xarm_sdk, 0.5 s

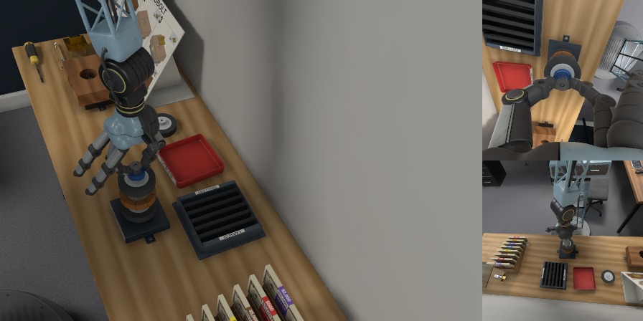R 527 -12 1017, 1 0 -100, -99 -12 -1, 24, tips 0 -25 176, 30 122 159, 0 22 178, -30 124 157. Camera 297 -812 1944, 37 57 -74, 89 -45 9
arm.set_servo_cartesian([526.8, -12.3, 1017.0, -179.7, -0.2, -83.3])
arm.set_gripper_position(132)
arm.move_thumb(0.0, -24.8, 176.0)
arm.move_index(30.3, 122.0, 159.5)
arm.move_middle(0.0, 22.1, 178.2)
arm.move_ring(-30.3, 124.5, 157.0)

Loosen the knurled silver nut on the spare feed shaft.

arm.set_servo_cartesian([527.0, -12.2, 1017.3, -179.7, -0.4, -32.1])
arm.set_gripper_position(30)
arm.move_thumb(0.0, -5.5, 168.2)
arm.move_index(30.3, 109.4, 169.2)
arm.move_middle(0.0, -6.5, 165.8)
arm.move_ring(-30.3, 110.1, 168.4)
